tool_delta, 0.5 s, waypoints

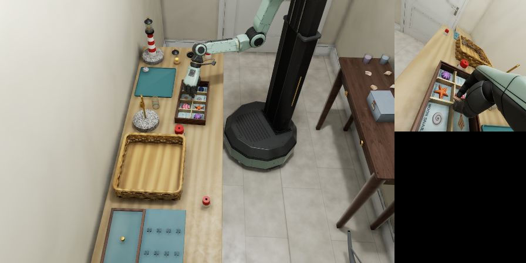R -24 1436 1419, 1 100 -5, -41 -5 -91, 3, tips 19 40 149, 21 72 151, 8 52 83, -13 49 74. Base. Camera 1522, 0 79 62, 100 0 0

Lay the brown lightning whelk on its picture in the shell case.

R485497496493502544497t501506499i501494498m500500500r500499501 B500500500
